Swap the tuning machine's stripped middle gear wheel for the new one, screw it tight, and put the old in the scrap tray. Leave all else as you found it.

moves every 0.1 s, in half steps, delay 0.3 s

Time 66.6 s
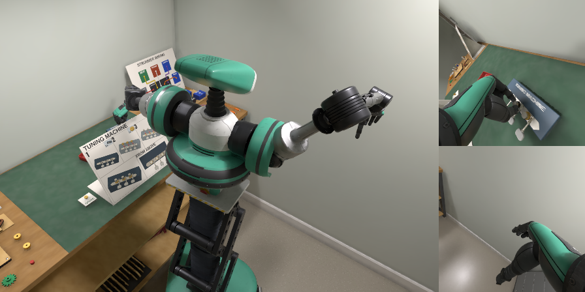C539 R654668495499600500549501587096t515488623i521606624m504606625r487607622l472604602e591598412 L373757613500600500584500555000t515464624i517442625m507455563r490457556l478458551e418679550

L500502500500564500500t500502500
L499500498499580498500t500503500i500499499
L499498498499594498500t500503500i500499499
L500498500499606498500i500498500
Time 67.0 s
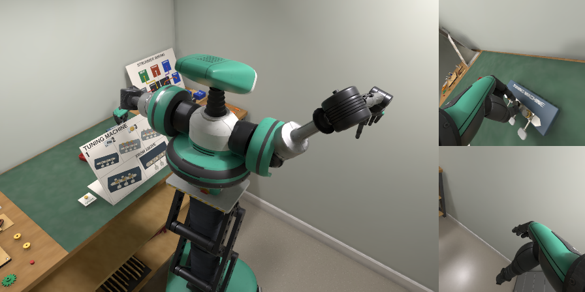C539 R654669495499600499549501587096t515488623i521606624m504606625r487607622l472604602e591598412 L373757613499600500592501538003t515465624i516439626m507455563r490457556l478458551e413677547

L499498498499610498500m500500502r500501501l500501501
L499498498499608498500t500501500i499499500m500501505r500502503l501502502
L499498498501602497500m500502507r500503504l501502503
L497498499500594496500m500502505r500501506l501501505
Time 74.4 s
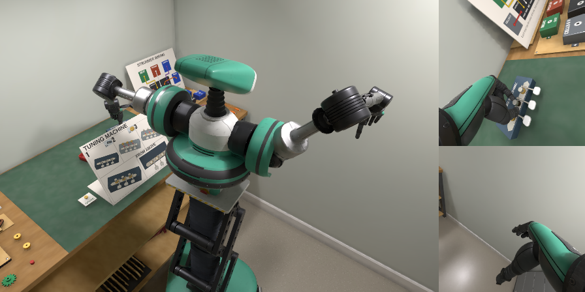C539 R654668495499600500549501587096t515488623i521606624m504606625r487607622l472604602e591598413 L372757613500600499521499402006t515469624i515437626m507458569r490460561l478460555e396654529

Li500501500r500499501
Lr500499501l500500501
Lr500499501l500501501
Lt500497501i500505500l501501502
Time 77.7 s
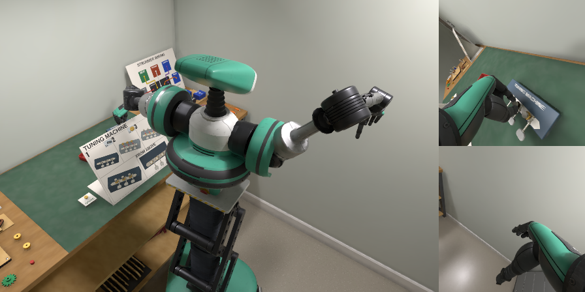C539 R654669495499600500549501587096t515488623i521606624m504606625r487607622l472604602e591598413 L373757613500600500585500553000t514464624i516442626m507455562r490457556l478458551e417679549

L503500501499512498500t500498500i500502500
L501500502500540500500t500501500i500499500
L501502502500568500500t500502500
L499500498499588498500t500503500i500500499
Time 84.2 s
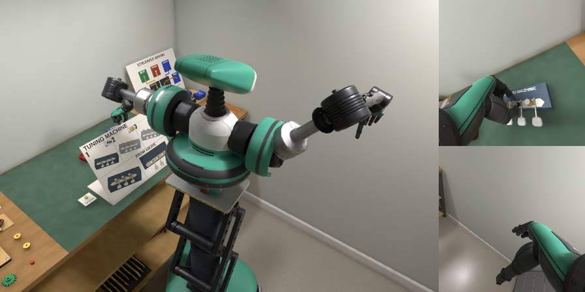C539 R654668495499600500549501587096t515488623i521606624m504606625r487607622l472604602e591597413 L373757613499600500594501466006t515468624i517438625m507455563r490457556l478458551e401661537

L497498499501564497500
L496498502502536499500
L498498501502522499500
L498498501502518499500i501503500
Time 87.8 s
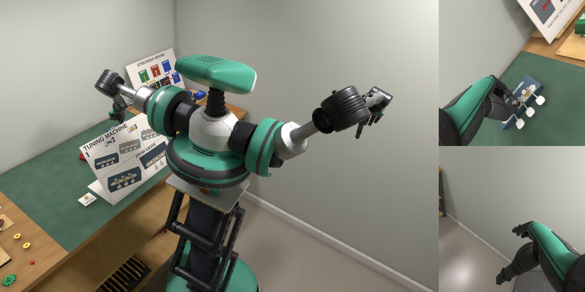C539 R654668495499600500549501587096t515488623i521606624m504606625r487607622l472604602e591598413 L373757613500600500571499430000t514462624i516440625m506456564r490459558l479460552e398652533

L501500502501388502500t505483494i502512496r499498499
L501500502498400501500
L501500502498414501500
L501500502500424500500
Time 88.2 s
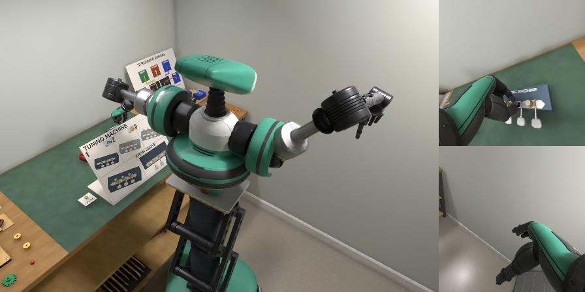C539 R654669495499600500549501587096t515488623i521606624m504606625r487607622l472604602e591598413 L373757613500600501600500502000t513462624i516441624m506455563r490458556l478459551e404666539

L502500499500446500500
L501500497498476501500
L499500498498494501500
hold
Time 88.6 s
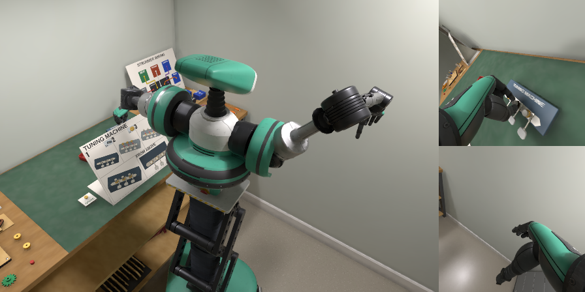C539 R654669495499600500549501587096t515488623i521606624m504606625r487607622l472604602e591598413 L374757613500600501587500550000t513462624i516440625m506455562r490457556l478458551e413677547

hold
L500500500500504500500t504486495i502512496
L498500501500512500500t502494498i501505498
L496500502500538500500t499500500i500499500
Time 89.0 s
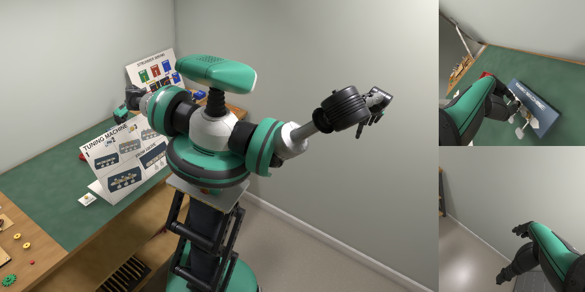C539 R654669495499600500549501587096t515488623i521606624m504606625r487607622l472604602e591598413 L374757613500600500584500555000t514462624i516440625m506455562r490457556l478458551e418679550

L497500499499566498500t500501500
L497500499499586498500t500501500i500499500
L499500498499598498500t501501500i500498500
L500500496499608498500i500499500
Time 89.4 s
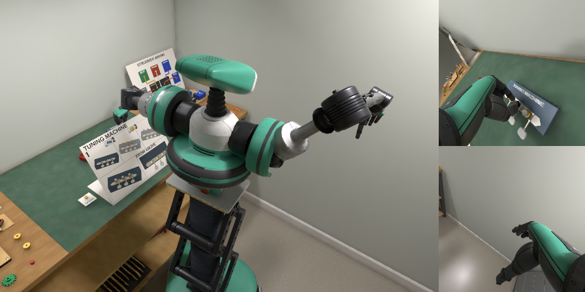C539 R654669495499600500549501587096t515488623i521606624m504606625r487607622l472604602e591598413 L373757614499600500592501538001t514463624i516438625m506455562r490457556l478458551e413677547

L500500496498612496500t500499499i500501500
L500500496498610496500i500502500
L499498498501602497500i500502500
L499498498501594497500
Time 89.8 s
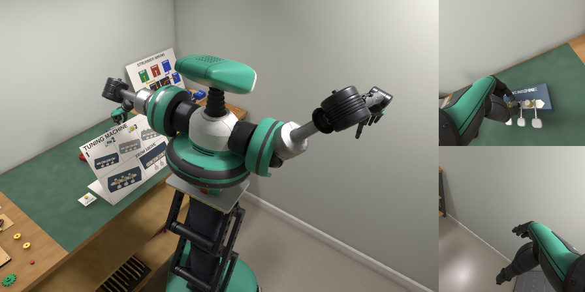C539 R654669495499600500549501587096t515488623i521606624m504606625r487607622l472604602e591598413 L373757613499600500591501459004t515466624i516437625m506455562r490457556l478458551e400657535

L499498498499568498500
L500498500501540497500
L502500499501524497500
L500498500500518500500i500502499
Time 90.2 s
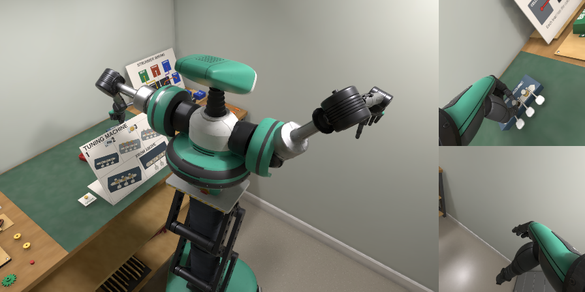C539 R654669495499600500549501587096t515488623i521606624m504606625r487607622l472604602e591598413 L373757613499600499552500414003t515465624i516438625m506455562r490457556l478458551e399651533

Re498500501 L497498499500518500500i500503499e494506492
L497498499500518500500
L498498501500520500500
L500498500500520500500
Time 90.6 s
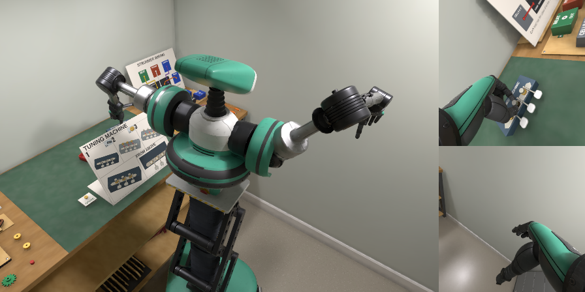C539 R654669495499600500549501587096t515488623i521606624m504606625r487607622l472604602e591598413 L373757613499600499536500407003t514465623i516438625m506455562r490457556l478458551e399649534

L502500499500520500500i501503499
L502500499500520500500
L503500501500520500500
L503500501500518500500i500503500
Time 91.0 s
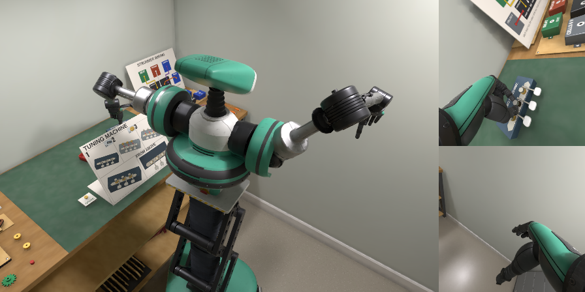C539 R654668495499600500549501587096t515488623i521606624m504606625r487607622l472604602e591598413 L372757613500600500523500403002t514465623i516439625m506455562r490457556l478458551e397653530

hold
L502498499500504500500
hold
hold
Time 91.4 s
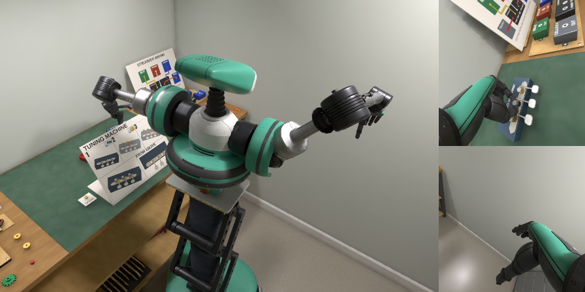C539 R654668495499600500549501587096t515488623i521606624m504606625r487607622l472604602e591598413 L373757613500600500510500400002t514465624i516439625m506455562r490457556l478458551e396657527

Lt501499501i499500500m500501512r500503510l501502509
L502500499500498500500t501498501i500499500
L502500499500496500500t501497500
L500500500500496500500t500495500
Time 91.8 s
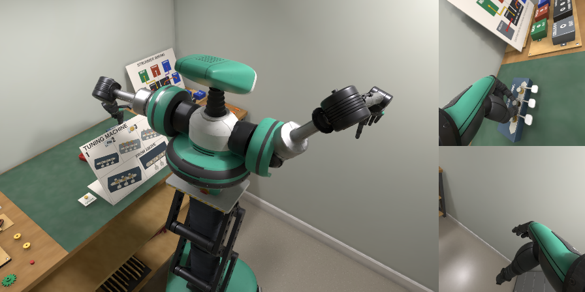C539 R654669495499600500549501587096t515488623i521606624m504606625r487607622l472604602e591598413 L373757613500600500509500400002t514465624i515439625m506456565r490458558l479460553e396657527

L500500500500494500500t501496499i501504499
L501498502500492500500t501491497i501511497m500500497r500499498l500500498
L500500500500486500500t502484494i502517495r500500497
L498500501500480500500i503516494m500500497l501500497
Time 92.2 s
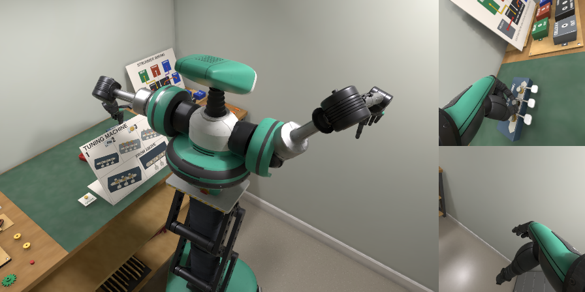C539 R654669495499600500549501587096t515488623i521606624m504606625r487607622l472604602e591598413 L373757613500600500512500401001t515463625i516437625m506456574r490460566l479461560e396656527

L499498498500476500500t502483493i503516494m500500497r500500497
L499498498500476500500m500500497r500500497l501499497e510480518
L500500500500476500500m500500497
L500500500500476500500t503484494m500500497r500499497l500500498
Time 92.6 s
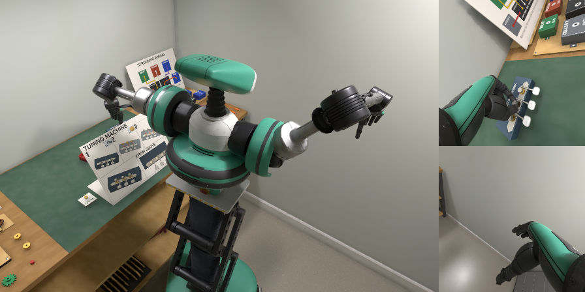C539 R654668495499600500549501587096t515488623i521606624m504606625r487607622l472604602e591598413 L373757613500600500525500403000t515462624i517440625m506456570r490460562l479461557e397653530

L501500497500476500500m500500497l500500498
L502500499500476500500
L500500500500474500500t504484494m500500497r500499498l500499498
L502500499500450500500
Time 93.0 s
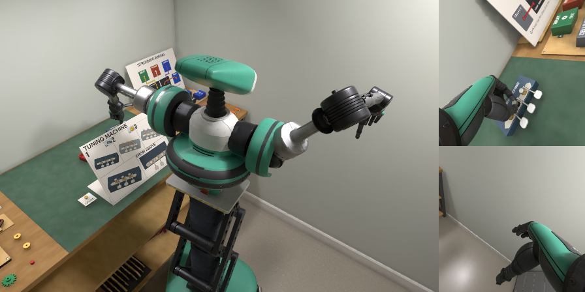C539 R654669495499600500549501587096t515488623i521606624m504606625r487607622l472604602e591598413 L373757613500600500539500408000t514462624i516440625m506456567r490459559l479460554e398651532

L500500500500418500500
L501500502501396502500m500499499r500499499l500499499
L501500502501390502500
L501502502499388503500
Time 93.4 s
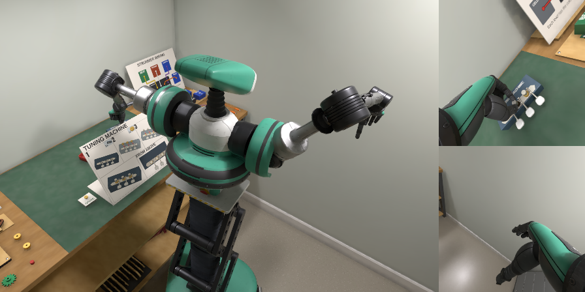C539 R654668495499600500549501587096t515488623i521606624m504606625r487607622l472604602e591598413 L373757613500600500565500424000t514462624i516440625m507456563r490458557l478459552e398651532

L501500502498388501500
L500500500500398500500
L500502500500414500500t506483494i502514495r500499499
L500500500498424501500
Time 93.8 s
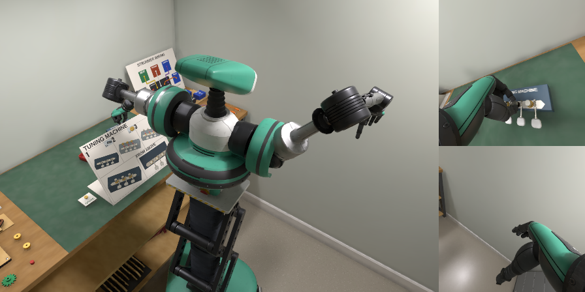C539 R654669495499600500549501587096t515488623i521606624m504606625r487607622l472604602e591598413 L373757613500600500600500492000t514463624i517441625m507455563r490458556l478458551e401662537

L502500499498446501500
hold
L502502499
L499502498500500500500
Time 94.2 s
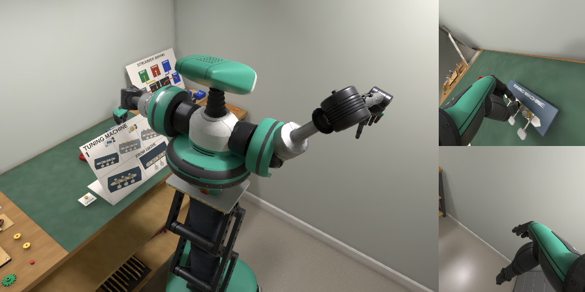C539 R654669495499600500549501587096t515488623i521606624m504606625r487607622l472604602e591598413 L373757613500600500586500550000t514463624i517441625m507455563r490457556l478458551e413677547

hold
hold
L500500500500504500500t503484494i501513495
L500500500500512500500t501493498i500506498
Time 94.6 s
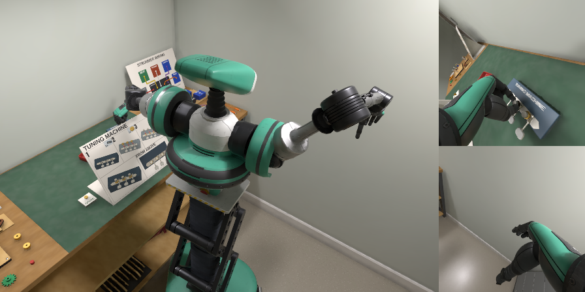C539 R654668495499600500549501587096t515488623i521606624m504606625r487607622l472604602e591598413 L374757613500600500584500555000t516462624i517441625m507455563r490457556l478458551e418679550

L498500501500540500500t500501500i501500500
L497500499499568498500t500501500i501499500
L497500499499588498500t500502500i500499500
L499500498499600498500t500501500i500498500
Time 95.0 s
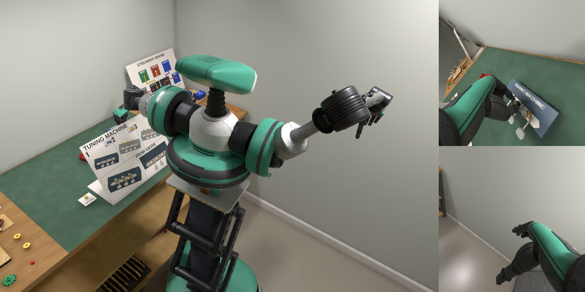C539 R654669496499600499549501587096t515488623i521606624m504606625r487607622l472604602e591598413 L373757614499600500590501544001t515463624i516439625m507455563r490457556l478458551e413677547

L501500497499608498500t500501500
L501500497498612496500i500501500
L499498498498610496500
L499498498501602497500t500503500i499501500m500501504r500502504l501502502
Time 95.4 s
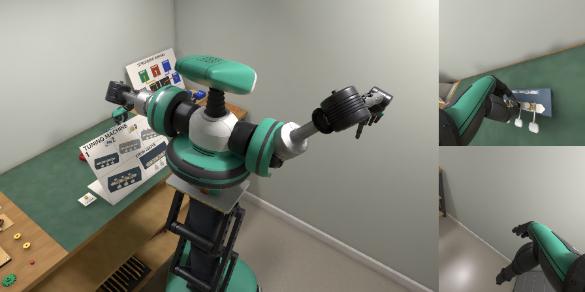C539 R654668495499600500549501587096t515488623i521606624m504606625r487607622l472604602e591598413 L373757613499600500597501476004t516466625i517437625m507455563r490457556l478458551e401661537

L498498496501592497500m500500502l501502503
L499498498501564497500m500500502r500501504
L498498501502536499500m500500502
L500498500502522499500l500500501
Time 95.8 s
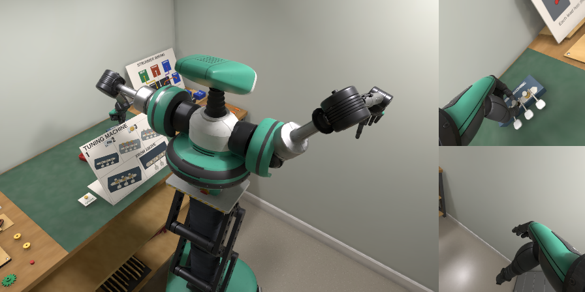C539 R654669495499600500549501587096t515488623i521606624m504606625r487607622l472604602e591598413 L373757613500600499562500422006t515468625i516438625m507456565r490458558l478459553e399652533

L500498500502520499500m500500502
Re500498500 L498496501500518500500e496506495
L496498502500518500500m500500501
L498498501499520498500
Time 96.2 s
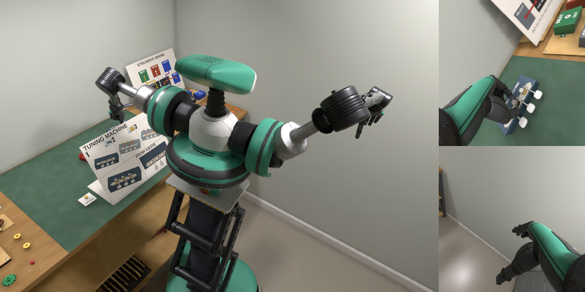C539 R654668495499600500549501587096t515488623i521606624m504606625r487607622l472604602e591598413 L373757613500600500538500408007t515469624i516437625m507456567r490459561l478460555e399650533

L500500500499520498500
L503500501500520500500
L503500501500520500500
L502500499500520500500
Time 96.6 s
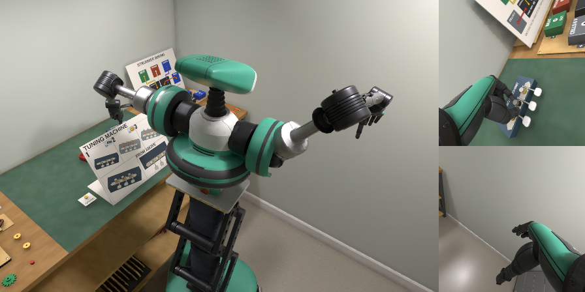C539 R654669495499600500549501587096t515488623i521606624m504606625r487607622l472604602e591597413 L372757613500600500524500403007t515469624i516438625m507456568r490458561l478460555e397653529

L503498501500518500500
hold
L500500500500504500500
hold
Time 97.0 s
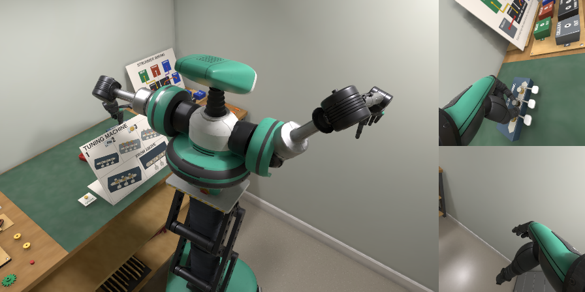C539 R654669495499600500549501587096t515488623i521606624m504606625r487607622l472604602e591597413 L373757613500600500511500401007t515469624i516438625m507456568r490458561l478460555e396656527

hold
L500498500500498500500t500496500i499500500m499500506r500501505l501501505
Lt500495500
L500500500500496500500t500495500m500500505
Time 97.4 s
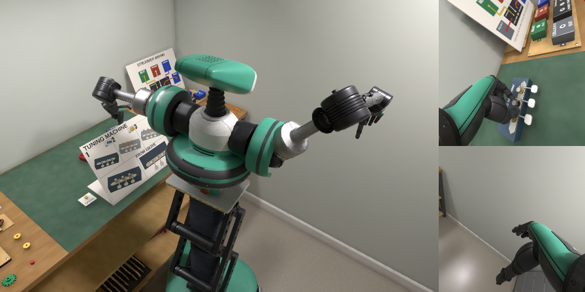C539 R654669495499600500549501587096t515488623i521606624m504606625r487607622l472604602e591597413 L373757613500600500509500400007t515469624i516438625m507456568r490458561l478460555e396657527

L500500500500496500500t499495500l500500501
L500500500500494500500t499495500
L500500500500492500500t500497499i501504499
L500500500500486500500t501491496i502510497m500500498r500500498l500499498
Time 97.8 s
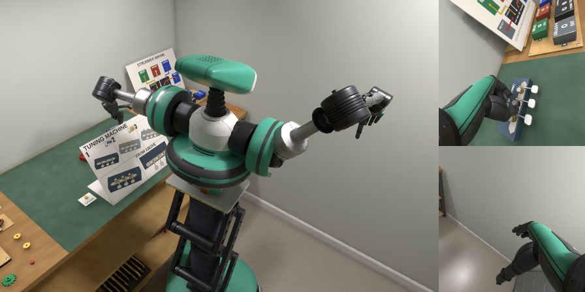C539 R654668495499600500549501587096t515488623i521606624m504606625r487607622l472604602e591597413 L373757613500600500511500401002t515464625i515437625m506456574r490459566l479461560e396656528

L498500501500480500500t502485494i503516495m500500497r500500497l501500497
L500498500500476500500t502484494i502516495m500500497l501500497
L500498500500476500500m500500497r500500497l501500497e507480512
L502500499500476500500t502484494m500500497r500500497
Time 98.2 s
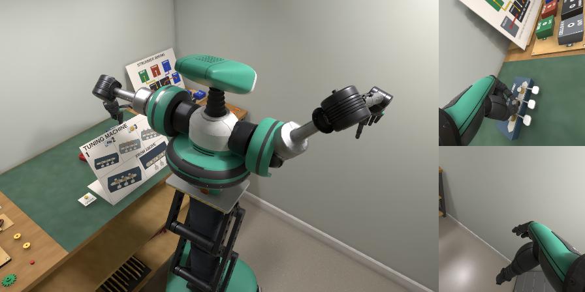C539 R654668495499600500549501587096t515488623i521606624m504606625r487607622l472604602e591597413 L373757613500600499521499402000t515462624i516439625m507456572r490459564l479461558e396654529

L502500499500476500500t502489496i502510497m500500497l500500498e511484515
L502500499500476500500t502494498i501506498m500500497r500500497l500500498
L502500499500476500500m500500497l500500498
L503500501500474500500t503493498i501508498m500500497r499499498l500499498
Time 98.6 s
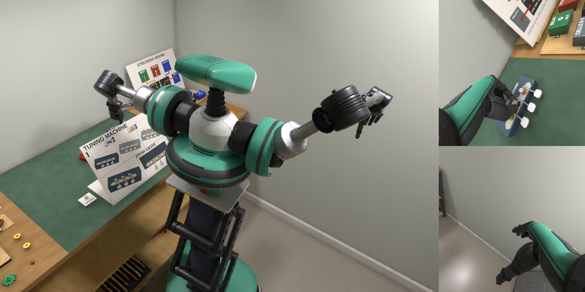C539 R654669495499600500549501587096t515488623i521606624m504606625r487607622l472604602e591597413 L373757613500600500535500406000t514462624i516440625m507456569r491460561l479461555e398652531

L502500499500452500500t503490497i501509497m500500497r499499498
L502500499500418500500t503488496i501511496m500500497l500499499
L501500502501396502500t503487495i502513495m500499498r500499499l500499499
L503500503501390502500t503485494i502514495l500499499
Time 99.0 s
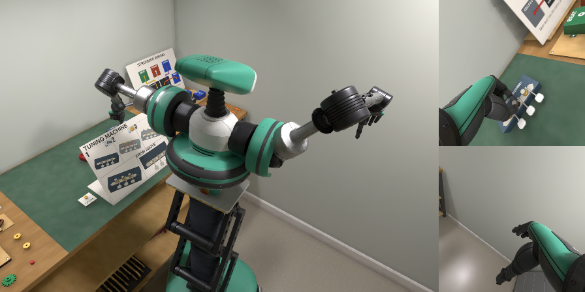C539 R654668495499600500549501587096t515488623i521606624m504606625r487607622l472604602e591598413 L373757613500600500558499419000t514462624i516439625m507456565r490459558l479460552e398651532

L502500504499388503500t504483494r500499499
L501500502498388501500r500499499
L501500502500398500500t505484494r500499499
L501500502500412500500t505483494
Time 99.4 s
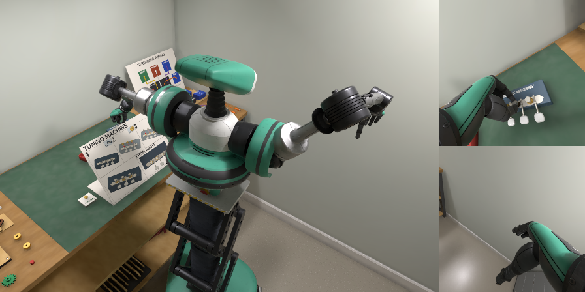C539 R654669495499600500549501587096t515488623i521606624m504606625r487607622l472604602e591598413 L373757613500600501596500472000t514462624i516440625m507455563r490458557l478459551e400658535

L501500502498424501500
L502500499498446501500
hold
Lt505485494
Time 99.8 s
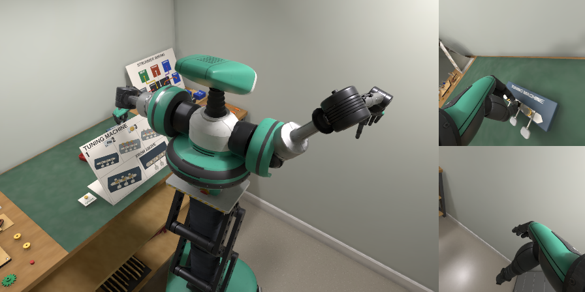C539 R654669495499600500549501587096t515488623i521606624m504606625r487607622l472604602e591598413 L373757613500600501592500540000t513462624i516440625m507455563r490457556l478459551e409674544

Lt504490497i501509498
Lt503494499i500505499
L500500500500502500500t501497499i500502499
L500502500500506500500t499499500i500500499
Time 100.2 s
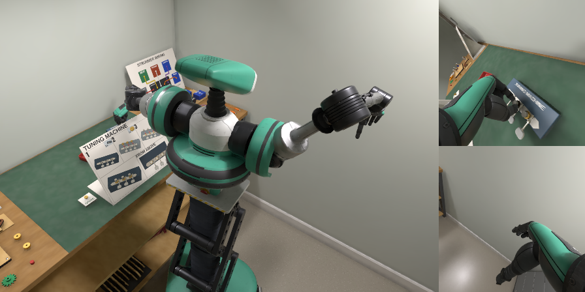C539 R654669495499600499549501587096t515488623i521606624m504606625r487607622l472604602e591598413 L374757613500600500584500555000t515462624i516440625m507455563r490457556l478459551e418679550

L498502501500530500500t499500499i500500499
L498500501499560498500t500501500i500499500
L497498499499580498500t500502500i500499500
L498498496499594498500
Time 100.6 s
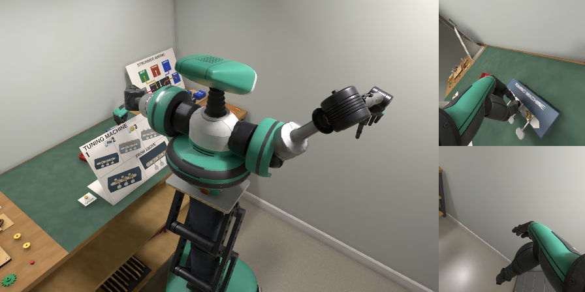C539 R654669495499600499549501587096t515488623i521606624m504606625r487607622l472604602e591598413 L374757613499600500588501547002t514463624i515438625m507455563r490457556l478459551e414678548

L498498496499604498500
L501498497499610498500t500500499i500501500
L501498497501610497500i500502500
L499498498500604496500
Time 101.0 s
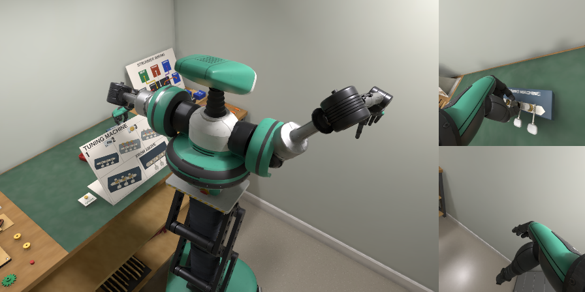C539 R654668495499600500549501587096t515488623i521606624m504606625r487607622l472604602e591598413 L373757613499600500600501493004t514466624i515437625m507455563r490457556l478459551e404667540

L497500499498598496500t500501500m500500501r500500501l500500501
L497500499499576498500
L498498501502546499500
L501498502502526499500i500503499
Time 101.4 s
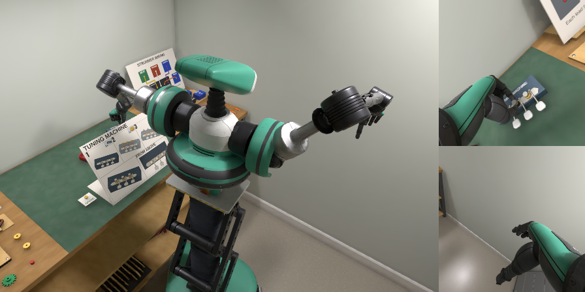C539 R654669495499600500549501587096t515488623i521606624m504606625r487607622l472604602e591598413 L373757613500600499567499426004t514466624i515437625m507455563r490457556l478459551e399652534

L501498502502520499500
Re502500499 L497498499502518499500e496504495
L497498499500518500500i500503499
L498498501500518500500
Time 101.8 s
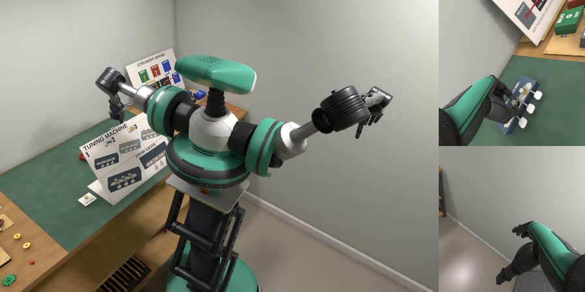C539 R654669495499600500549501587096t515488623i521606624m504606625r487607622l472604602e591598413 L373757613500600499538500407005t514466624i515438625m507455564r490457557l478459552e399649534

L498498501500520500500
L500498500500520500500i500503500
L502500499500520500500
L502500499500520500500
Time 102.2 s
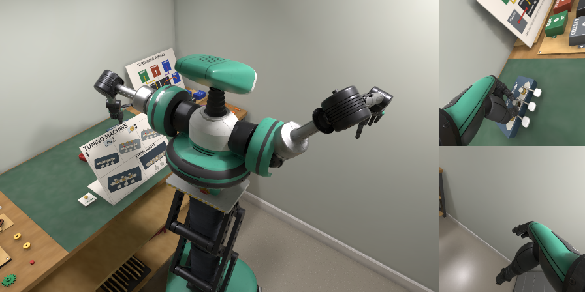C539 R654669495499600500549501587096t515488623i521606624m504606625r487607622l472604602e591598413 L372757613500600500526500403004t514466624i516439625m507455564r490457557l478459552e397653530

L503500501500520500500
L503500501500514500500
hold
hold
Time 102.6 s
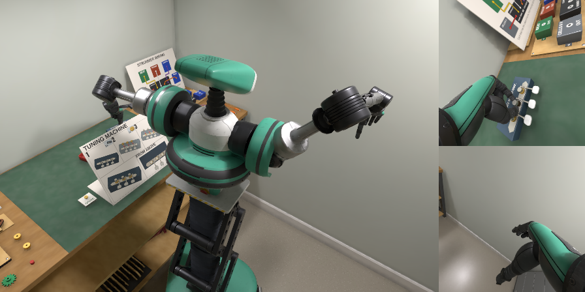C539 R654669495499600500549501587096t515488623i521606624m504606625r487607622l472604602e591598413 L373757613500600500514500401004t514466624i515439625m507455564r490457557l478459552e396655528

L499498498
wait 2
L499498498
hold
L499498498i500502499
hold
L499498498
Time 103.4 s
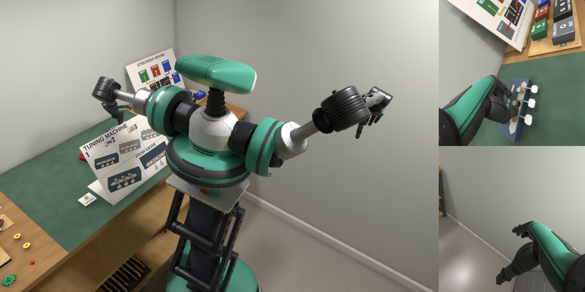C539 R654669495499600500549501587096t515488623i521606624m504606625r487607622l472604602e591598413 L373757613500600500509500400004t514466624i515438625m507455564r490457557l478459552e395657527

Lt501498501i500500499m499501511r500502509l501502508
L499498498500498500500t501497500i500499500
L500500500t501496500i500498500
L500500500500496500500t500496500i500498501m500500502
L503500501500496500500
L501498502500494500500t500499500i500501500
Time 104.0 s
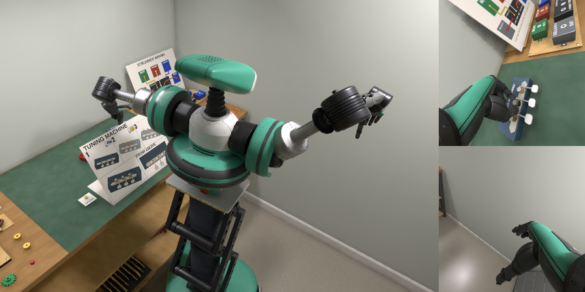C539 R654668495499600500549501587096t515488623i521606624m504606625r487607622l472604602e591598413 L372757613500600500510500401002t515464624i515437625m506456574r490459566l479461560e395656527

L500500500500492500500t501493497i501508497m500500498r500500499l500500498
L500500500500486500500t502487495i502514496m500500497r500500497
L500500500500480500500t502486494i502514495m500500497l501500497
L500498500500476500500t501488496i501512497m500500497r500500497
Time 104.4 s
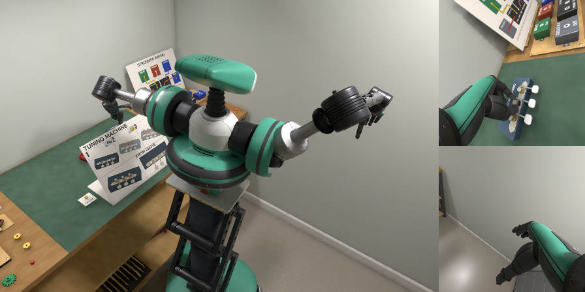C539 R654669495499600500549501587096t515488623i521606624m504606625r487607622l472604602e591598413 L373757613500600500515500401000t515462624i516438625m506456574r490459566l479461560e396655528

L500498500500476500500m500500497r500500497l501499498e511480519
L502500499500476500500t502487495i502512496m500500497r500500497l500500498
L502500499500476500500t502485495i502513496m500500497r500500497l500500498
L502500499500476500500m500500497r500500497l500500498e507490510
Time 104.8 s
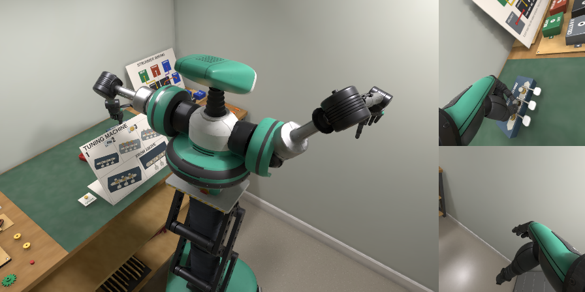C539 R654668495499600500549501587096t515488623i521606624m504606625r487607622l472604602e591598413 L372757613500600500528500404000t515461624i516439625m506456570r490459562l479460557e397652530

L502500499500476500500t503485495i503515495m500500497l500499498
L500500500500474500500m500500497r500499498l500499498
L501502502500448500500t503485494m500500497l500499498
L503502501500414500500m500499498r499499498
